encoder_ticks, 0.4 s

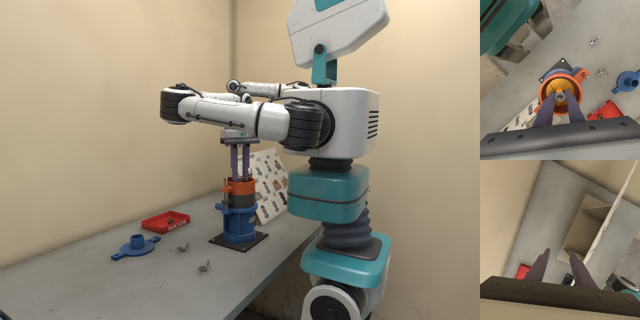R joints 115 37 -110 65 -70 95 -80, 565 -301 303, 0 0 -100, -97 -26 0, 50. L joints 98 14 -87 107 -80 93 -120, 349 -5 228, -1 0 -100, 56 83 0, 27. Torso joints 400. Base. Camera -190 880 457, 51 -84 -16, -85 -52 1
3358,2466,801,2785,1247,3128,1142,50,3164,2203,1063,3266,1134,3105,678,27,400,0,0,2048

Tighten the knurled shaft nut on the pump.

3356,2465,801,2782,1247,3128,1141,50,3144,2204,1081,3263,1114,3121,265,42,400,0,0,2048
